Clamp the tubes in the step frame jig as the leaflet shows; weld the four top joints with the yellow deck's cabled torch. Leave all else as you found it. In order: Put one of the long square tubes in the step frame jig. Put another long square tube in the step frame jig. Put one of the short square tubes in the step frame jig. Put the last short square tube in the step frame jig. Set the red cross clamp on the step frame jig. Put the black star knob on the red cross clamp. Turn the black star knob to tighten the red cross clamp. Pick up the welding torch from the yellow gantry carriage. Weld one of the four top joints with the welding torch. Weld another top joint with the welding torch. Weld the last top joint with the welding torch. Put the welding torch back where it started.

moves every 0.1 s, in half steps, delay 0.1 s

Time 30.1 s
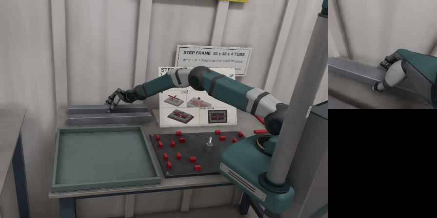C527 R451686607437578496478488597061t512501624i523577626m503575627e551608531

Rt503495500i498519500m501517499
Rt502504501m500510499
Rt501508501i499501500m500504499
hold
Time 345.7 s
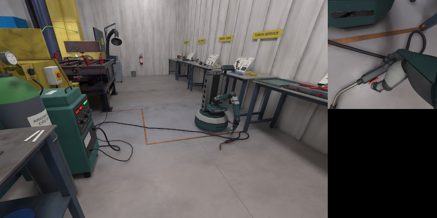C525 R742793666458583464547554570062t515508624i521585626m504585625e737657702

R517502501514464500500
R519502500513462498500
R519502500513462498500
R518502498515464497500
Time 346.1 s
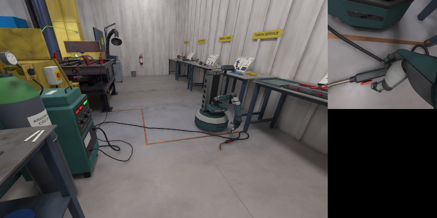C525 R746794666467587463529547583062t515508624i521585626m504585625e740660702

R516504499518464498500
R513508498518464498500
R513512498519466497500
R512516497521466496500
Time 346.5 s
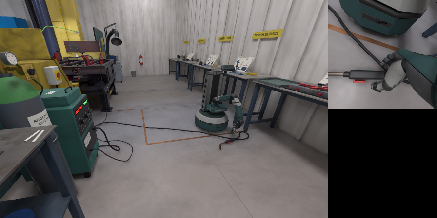C525 R750796666479593468504533594062t515508624i521585626m504585625e742664700

R509520496522468497500
R507528496524470496500
R503534498527472497500
R501536497528474496500
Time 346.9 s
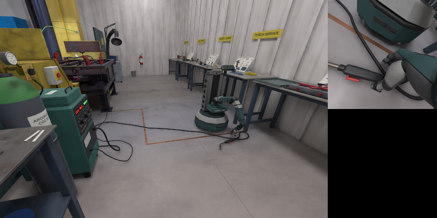C525 R751802665487598483483515597062t515508624i521585626m504585625e744675697

R501536497528476496500
R501532497524482496500
R501524497515488497500
R500512500508494497500
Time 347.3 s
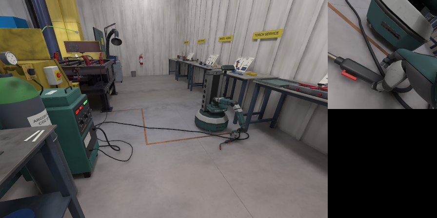C525 R751807665490599496472502596062t515508624i521585626m504585625e744687693

hold
R500500500500500500500
hold
R502504499
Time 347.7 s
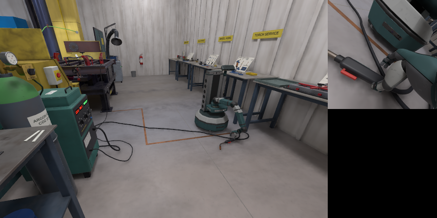C525 R751808665491600497471500596062t515508624i521585626m504585625e744688693

R504520499497500499500
R508536502497498499500
R508542502497498499500
R506538501
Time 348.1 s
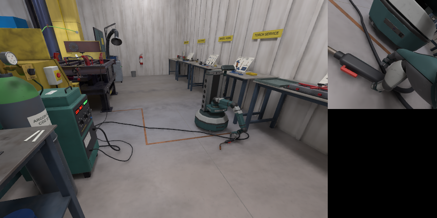C525 R752814666491599495471502596062t515508624i521585626m504585625e745693693

R500534500
R500532500
R500520500
R500506500
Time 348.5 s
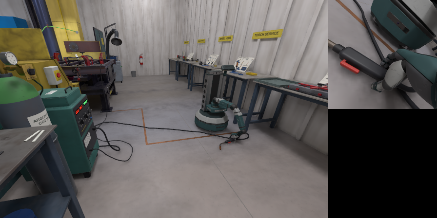C525 R753820666491599495471502596062t515508624i521585626m504585625e746699693

hold
hold
Rt500506501i500496500m500495500
hold
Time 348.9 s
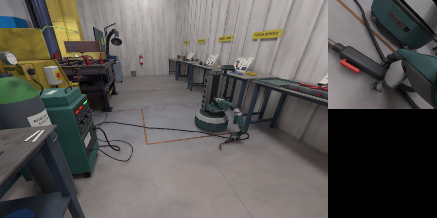C525 R752820666491599495471502596057t515511625i521583626m504583626e746699693

Rt500506500i500496500m500495500
Ri500495500m500495500
Rt500503500i500495500m500495500
Rt500504500i500495500m500495500
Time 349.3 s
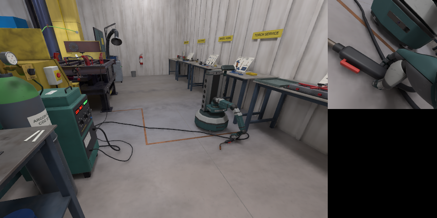C525 R752820666491599495471502596046t515516625i521577626m504577625e746699693

Rt500504500i500494500m500495500
Rt500504500i500494500m500495500
Rt500504500i500494500m500499500
Rt500504500i500499500
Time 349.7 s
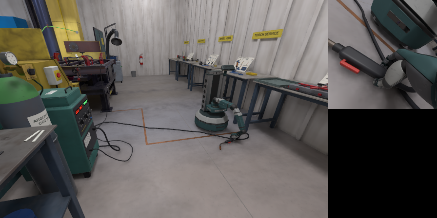C525 R752820666491599495471502596038t515520625i521572626m504574626e746699693

Rt500504499i500495499m500497499
Rt501515497i500487497m500492498
Rt502525493i500480494m501489497
Rt503529491i499478493m501488496
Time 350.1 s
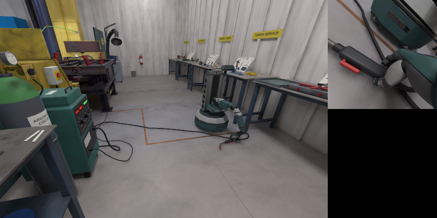C525 R752820666491599495471502596035t515522624i521571626m504573625e746699693

Rt503530490m500488496
Rt503529491
hold
hold
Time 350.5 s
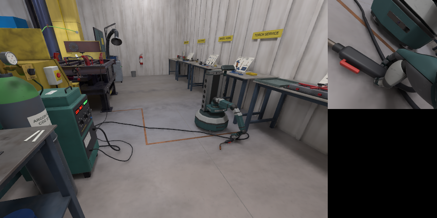C525 R752820666491599495471502596035t515522624i520570625m504572625e746699693

hold
hold
hold
hold
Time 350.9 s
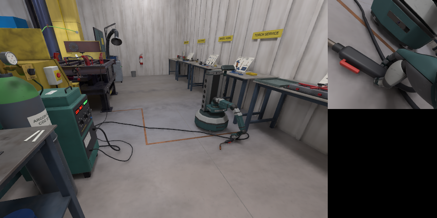C525 R753820666491599495471502596035t515522624i520570625m504572625e746699693

R499498498496500498500
R499494498489500495500
R497490499482500490500
R497488499476500489500
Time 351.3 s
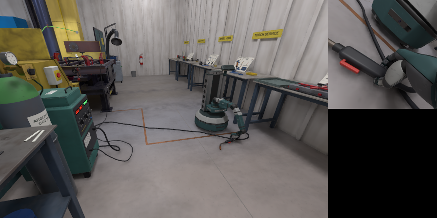C525 R753820666495599488470509595035t515522624i520570625m504572625e746694693

R496486498472502487500
R498484497470502487500
R498484497468504488500
R498484497468506488500
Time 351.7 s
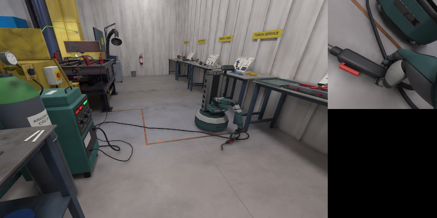C525 R753817665504594466474534590035t512522624i520570625m504573625e745682695

R498486497468506488500
R497484495470506487500t508529491i500479494
R498486494470508487500
R500488493470510487500
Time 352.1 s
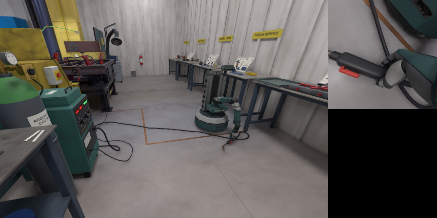C525 R753815663510585448480552583035t512522624i521570626m504573625e743673697

R501490494470510487500
R501490494470510487500
R500490493471510485500t509530490
R500490493471510485500
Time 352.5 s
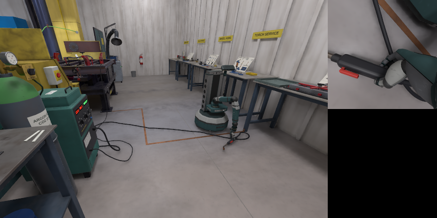C525 R753813661514571431491570571035t513522624i521570626m504573625e743670698

R500490493471512485500
R502492492470512484500
R501492490470510484500
R498492489470508484500
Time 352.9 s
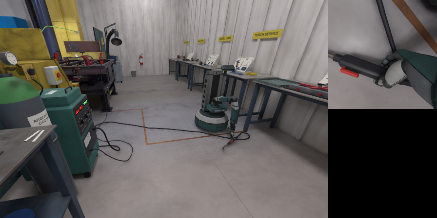C525 R754812659516554418504583555035t515523624i521571626m504573625e743671698

R498492489470508484500
R498494489470506484500
R498492487468504485500
R497492488468504485500
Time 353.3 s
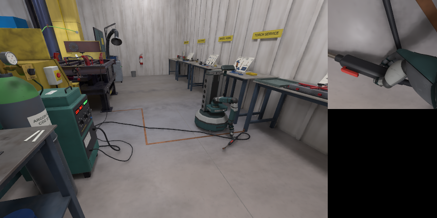C525 R754810656518534408515592537035t516523624i521571626m504573625e743676696

R497492488468504485500t505528491i499477492
R497494488470502487500
R496494486470502487500
R496492486468502485500
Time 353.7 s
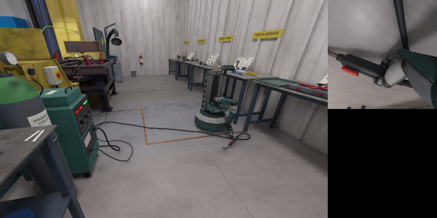C525 R754809654519512403524595517034t517523624i522571626m504573625e744685694

R496490486467502486500
R495490489466502489500
R494490487466500489500
R494490487467500490500
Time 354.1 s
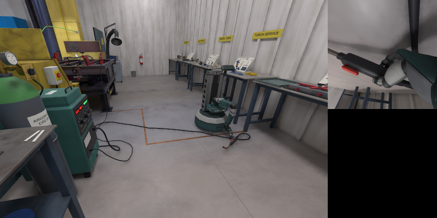C525 R753806652519488402533594495034t518523624i522571626m504573625e743696692

R492490488467500490500t501528491m501489498
R493490490466500492500
R493488490466500492500
R493488490467502493500
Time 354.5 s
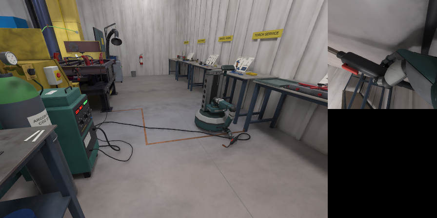C525 R752804650517463409539588471034t518523624i522571626m504572625e742708692

R492488491468502495500
R492488491469502497500
R493490493475502495500
R494492494483502497500
